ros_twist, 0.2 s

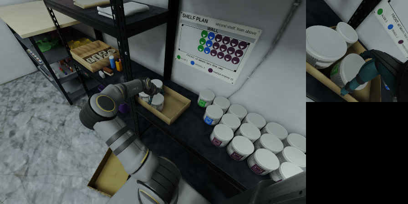R 395 -368 619, 0 0 -100, -4 -100 0, 81, tips 13 -15 101, 18 96 100, 3 90 105. Base. Head -48 47. Camera -6 99 1244, 46 -51 -73, -74 -67 0

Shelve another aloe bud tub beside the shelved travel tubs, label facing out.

twist: {linear: {x: 0.000, y: 0.000, z: 0.000}, angular: {x: 0.00, y: 0.00, z: 0.00}}
gripper: {position: 0.074}
thumb: {thumb_x: -0.001, thumb_y: 0.055, thumb_z: 0.009}
index: {index_x: 0.000, index_y: -0.047, index_z: 0.013}
middle: {middle_x: 0.000, middle_y: -0.030, middle_z: 0.004}
cmd_vel: {linear: {x: 0.000, y: 0.000}, angular: {z: 0.00}}
head: {pan: 0.00, tilt: 0.00}
